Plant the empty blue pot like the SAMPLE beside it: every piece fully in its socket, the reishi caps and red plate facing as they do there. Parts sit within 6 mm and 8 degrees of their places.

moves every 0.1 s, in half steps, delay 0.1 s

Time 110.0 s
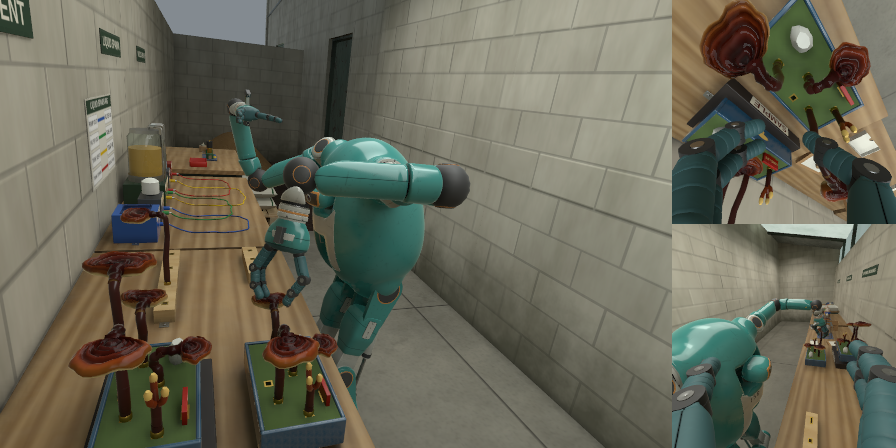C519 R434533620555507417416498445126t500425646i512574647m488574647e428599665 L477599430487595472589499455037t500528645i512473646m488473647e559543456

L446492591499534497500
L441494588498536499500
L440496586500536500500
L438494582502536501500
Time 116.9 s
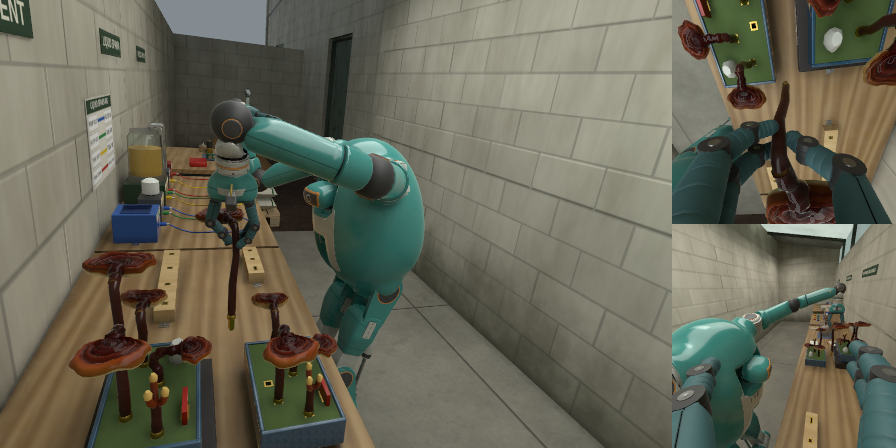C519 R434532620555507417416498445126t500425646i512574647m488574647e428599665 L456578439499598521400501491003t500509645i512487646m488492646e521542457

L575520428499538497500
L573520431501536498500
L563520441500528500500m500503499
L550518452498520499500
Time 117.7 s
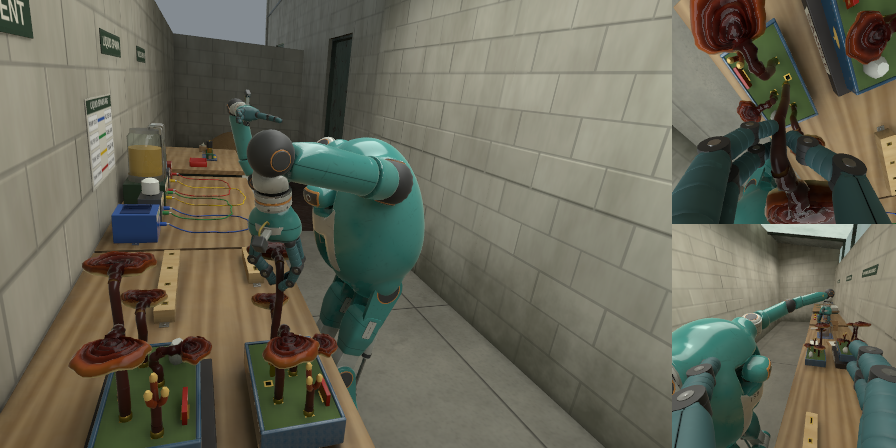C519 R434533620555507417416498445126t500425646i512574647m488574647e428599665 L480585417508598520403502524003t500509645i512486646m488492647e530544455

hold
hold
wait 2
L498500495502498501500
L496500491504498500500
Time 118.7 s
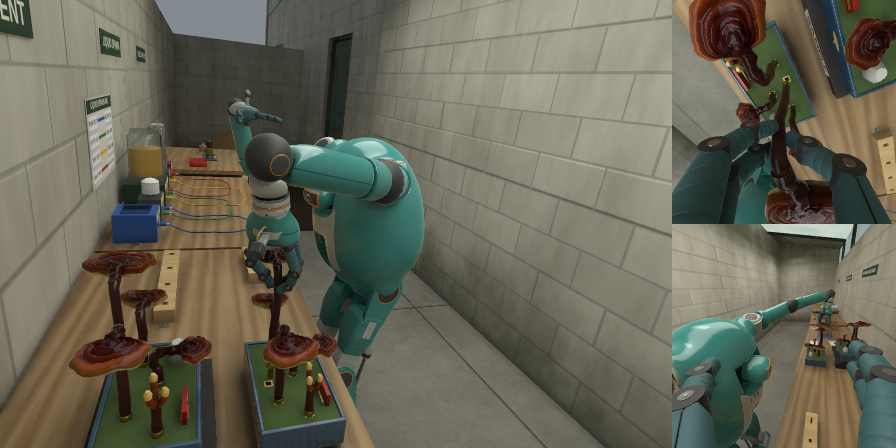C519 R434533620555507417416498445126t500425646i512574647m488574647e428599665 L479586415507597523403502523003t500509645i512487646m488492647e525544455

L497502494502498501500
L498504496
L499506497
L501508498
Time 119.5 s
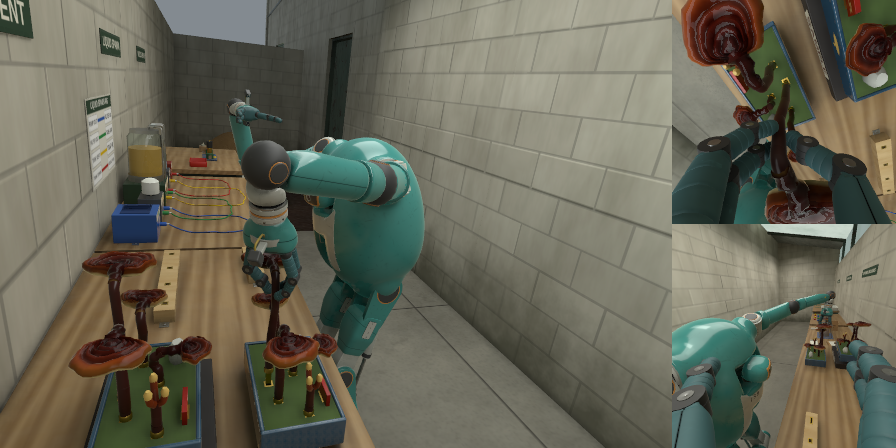C519 R434533620555507417416498445126t500425646i512574647m488574647e428599665 L478588414506597524402501521003t500509645i512487646m488492647e522545456

L500508500
L500508500
L500510500
L500510500
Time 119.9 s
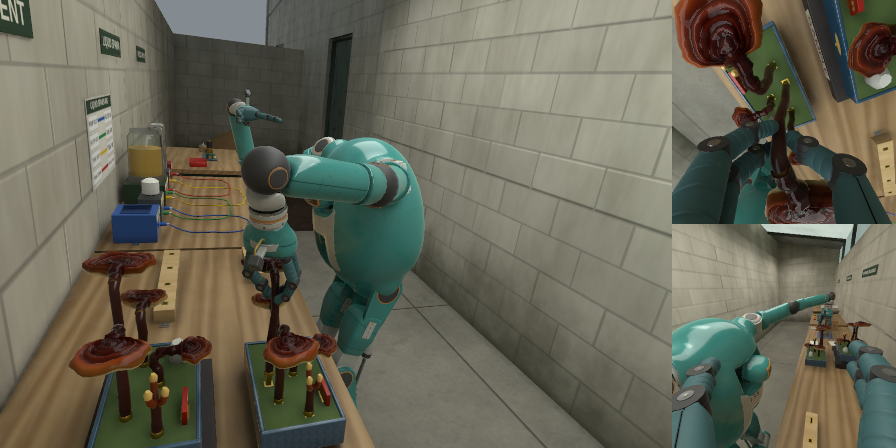C519 R434533620555507417416498445126t500425646i512574647m488574647e428599665 L478590414507597524402501522003t500509645i512486646m488492647e523546455

L500510500
L500512500
L500512500
L500510500
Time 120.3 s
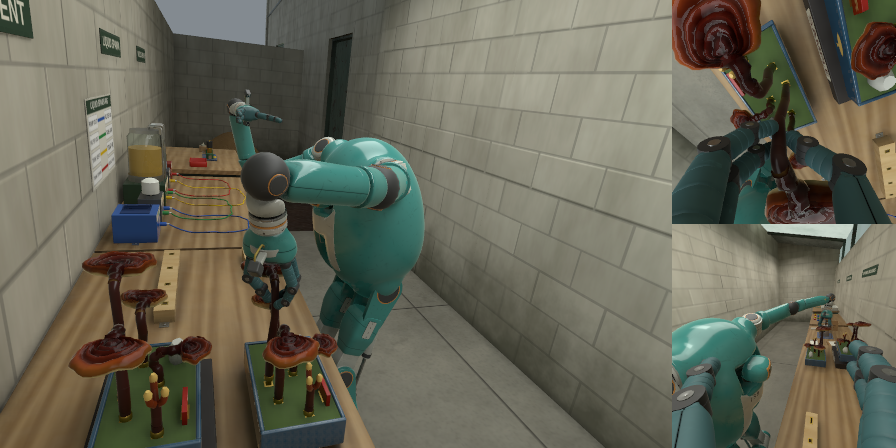C519 R434533620555507417416498445126t500425646i512574647m488574647e428599665 L478593414507597524402501521003t500509645i512486646m488492647e524547455

L500510500
L500512500
L500510500
L500508500
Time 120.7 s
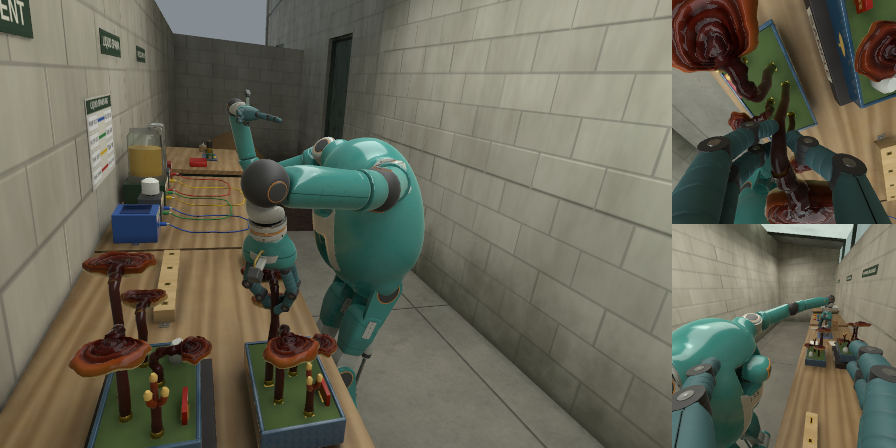C519 R434533620555507417416498445126t500425646i512574647m488574647e428599665 L478595414506597524402501521003t500509645i512486646m488492647e524549455

L500506500
Lt500492497i500510496
L500500500t500491496i500511495m500505498
Lt500490496m500506498
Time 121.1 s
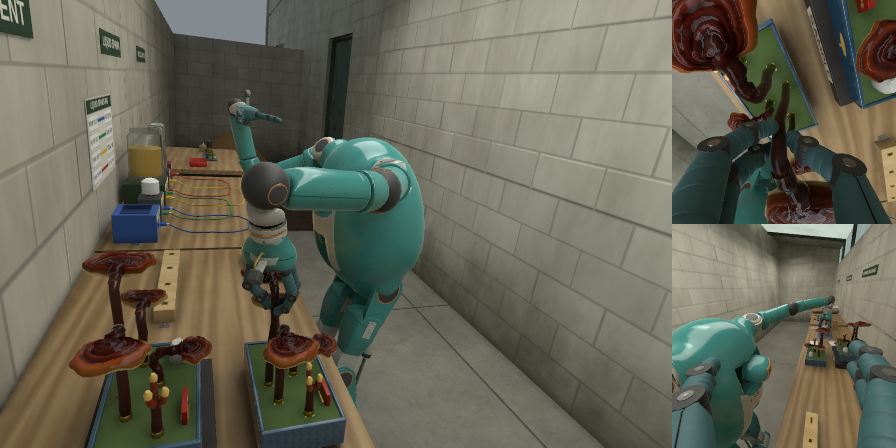C519 R434533621555507417416498445126t500425646i512574647m488574647e428599665 L478596414506597524402501521003t500509645i512487646m488492647e525549455

hold
Lm500505498
Li500512495
hold
Lt500491496i500511496
L500502500t500496498i500505498m500502499
Lt500501500i500499500m500499500
Lt500502500i500498500m500498500
Lt500503500i500497500m500497500
Lt500504500i500496500m500496500
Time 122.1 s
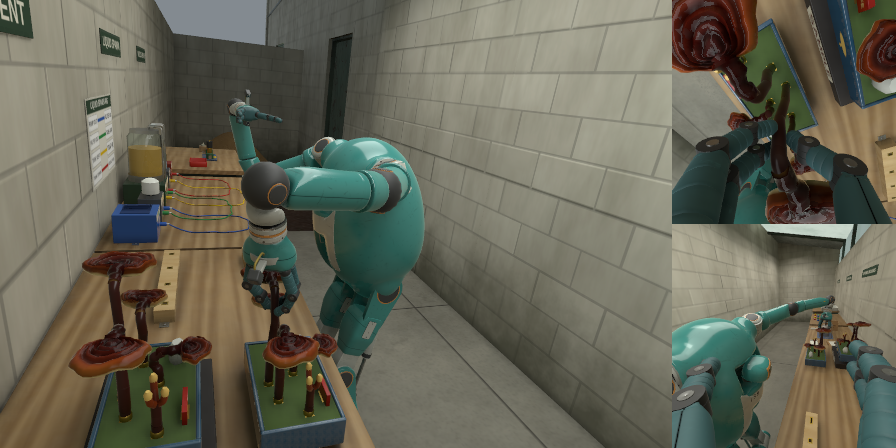C519 R434533620555507417416498445126t500425646i512574647m488574647e428599665 L478596414506597524402501521006t500511645i512485646m488491647e525549455

Lt500511500i500490500m500487500
Lt500518500i500482500m500481500
Lt500524500i500476500m500477500
Lt500523500i500478500m500477500
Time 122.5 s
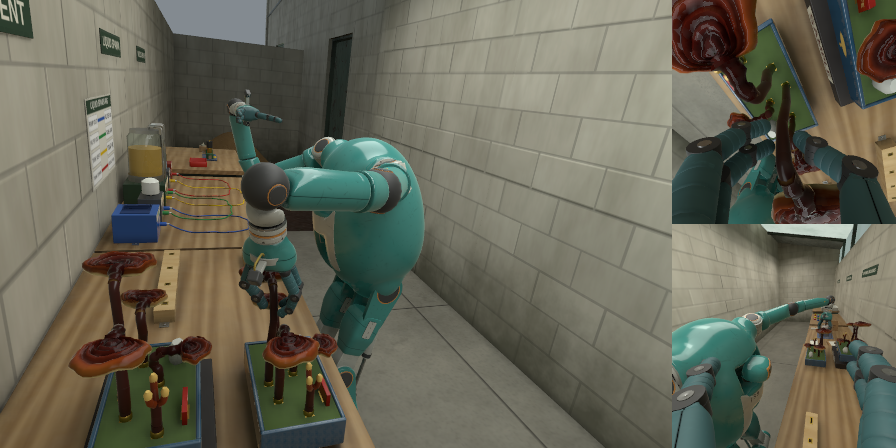C519 R434533620555507417416498445126t500425646i512574647m488574647e428599665 L478596414506597524402501521026t500521646i512476646m488480647e525549455

Li500487500
Li500496500
hold
hold
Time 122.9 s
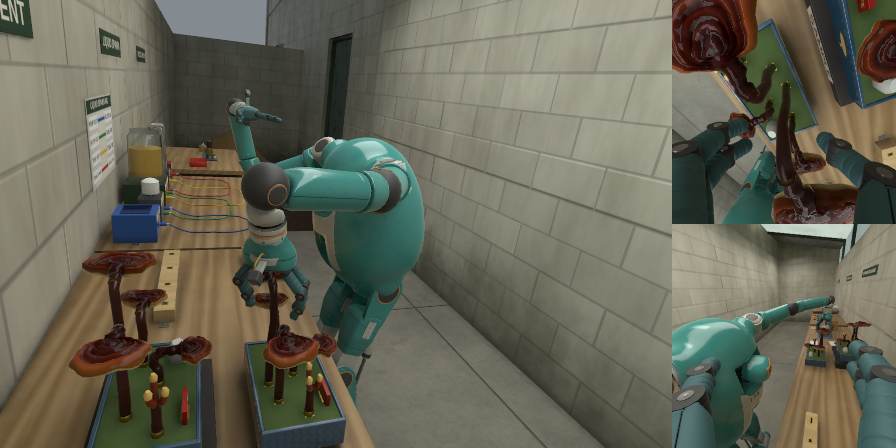C519 R434532620555507417416498445126t500425646i512574647m488574647e428599665 L478596414506597524402501521069t500543646i512456646m488459647e525549455

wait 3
L498498499
L498496499
L499488497
L498476495
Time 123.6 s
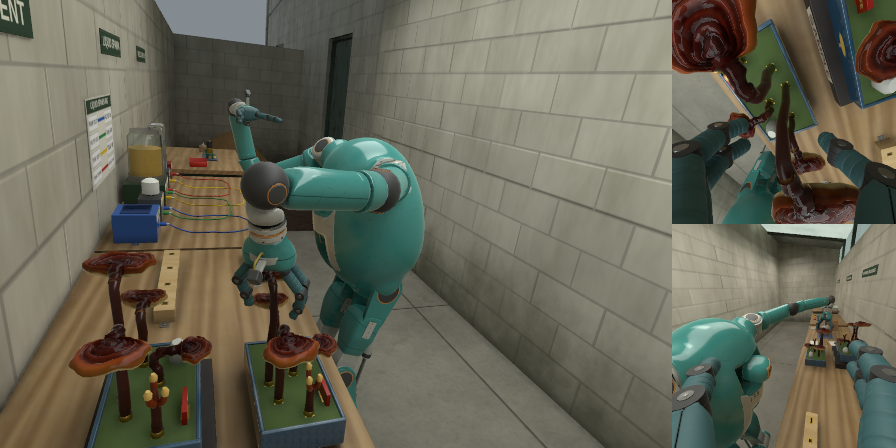C519 R434533620555507417416498445126t500425646i512574647m488574647e428599665 L478596414506597524402501521070t500544646i512457646m488458647e524549455

L494460499495500502500
L489446503488500505500
L482436520484498507500
L472434542482498508500
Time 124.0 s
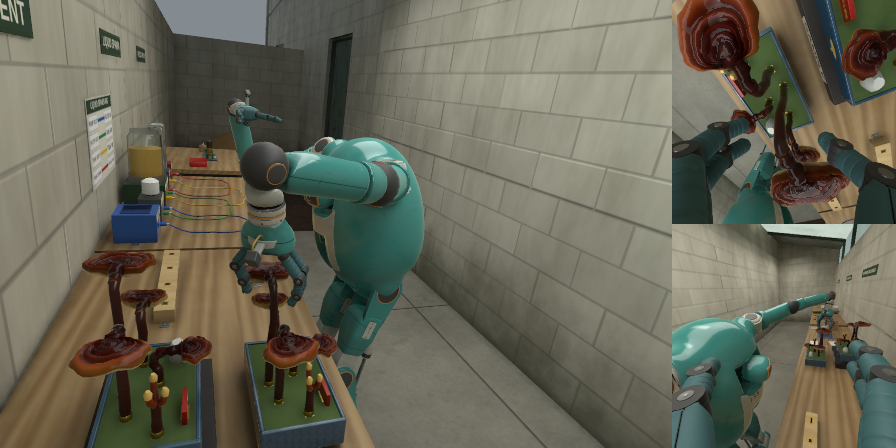C519 R434533620555507417416498445126t500425646i512574647m488574647e428599665 L476588413505598520402501521070t500544646i512457646m488458647e524545455

L463440562476500510500
L456450578475500511500
L454464589475500511500
L451474594475500511500
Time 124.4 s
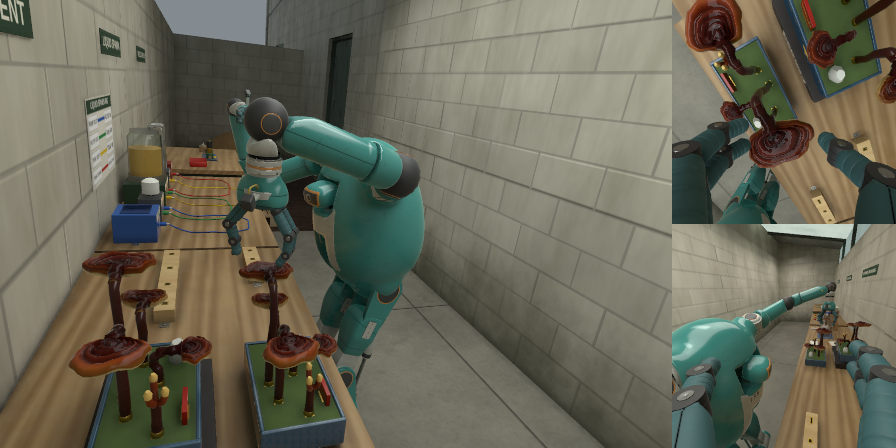C519 R434532620555507417416498445126t500425646i512574647m488574647e428599664 L468574425498600502402498521070t500544646i512457646m488458647e534539455

L450484596481500510500
L450492596487500507500
L450500593494500503500
L448504588
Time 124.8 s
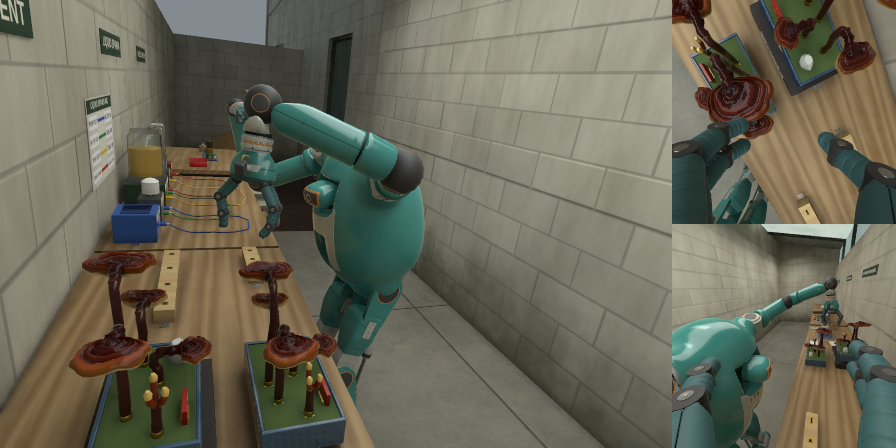C519 R434533620555507417416498445126t500425646i512574647m488574647e428599665 L457570446491599486403494522070t500544646i512457646m488458647e533538455

L452502576e447496512
L458498561
L472494546
L486498533
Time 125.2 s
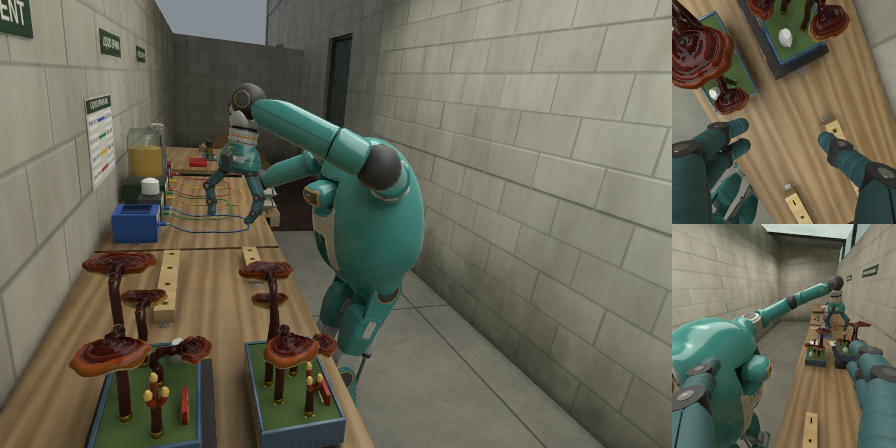C519 R434532620555507417416498445126t500425646i512574647m488574647e429599664 L447570463491598485403494522070t500544646i512457646m488458647e522537458

L495496518
hold
L500500500
hold
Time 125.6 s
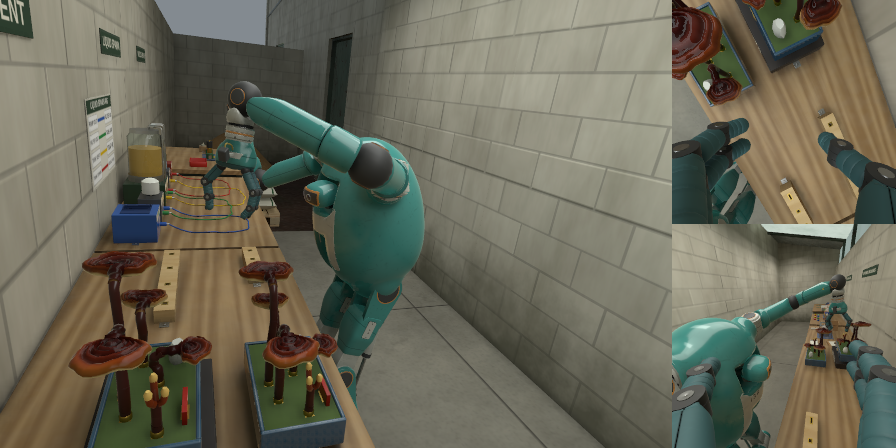C519 R434533620555507417416498445126t500425646i512574647m488574647e429599664 L445570467491599486403494522070t500544646i512457646m488458647e519537459

hold
hold
hold
hold
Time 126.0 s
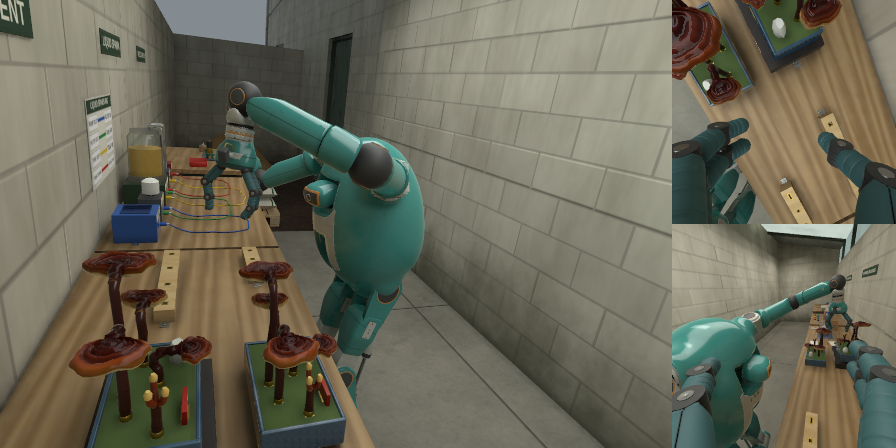C519 R434533620555507417416498445126t500425646i512574647m488574647e429599664 L445570467491599486403494522070t500544646i512457646m488458647e519537459

hold
hold
hold
hold
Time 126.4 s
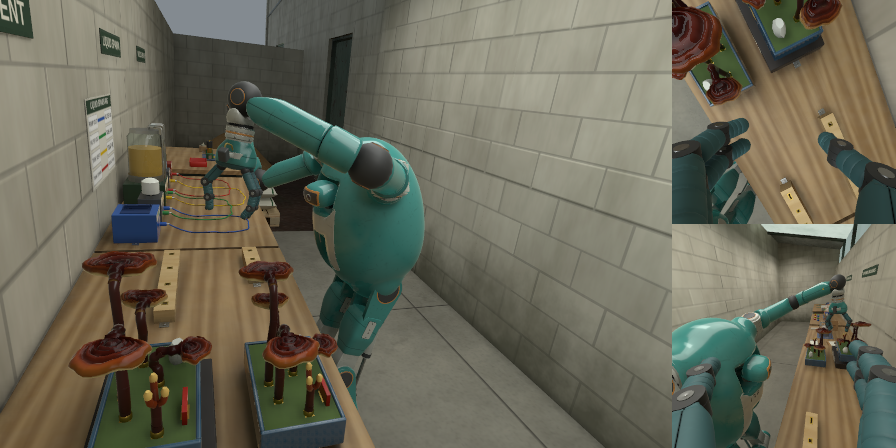C519 R434533620555507417416498445126t500425646i512574647m488574647e429599664 L445570467491599486403494522070t500544646i512457646m488458647e519537459

done
